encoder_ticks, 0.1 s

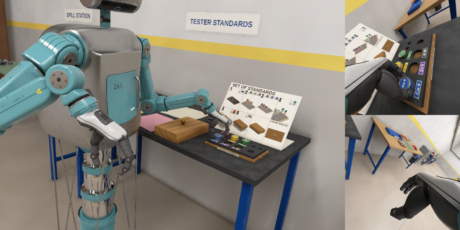R joints -18 51 36 140 59 -87 17, 330 -381 227, 0 0 -100, 99 10 0, 56, tips 15 11 125, 21 82 125, 4 82 125. L joints 1 21 13 109 8 -75 23, 425 430 48, 0 0 -100, -87 -49 0, 33, tips 16 -22 125, 21 -70 125, 4 -69 126. Torso joints 405. Base. Camera 672 -874 548, -35 89 -30, 92 39 8
1845,2629,2456,3647,2723,1058,2238,56,15,11,125,21,82,125,4,82,125,2058,2290,2201,3283,2141,1194,2314,33,16,-22,125,21,-70,125,4,-69,126,405,0,0,2048

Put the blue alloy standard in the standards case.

1844,2629,2456,3646,2724,1058,2237,56,15,10,124,21,82,125,4,82,125,2056,2288,2199,3278,2138,1201,2315,18,17,-39,121,21,-60,123,5,-62,123,405,0,0,2048
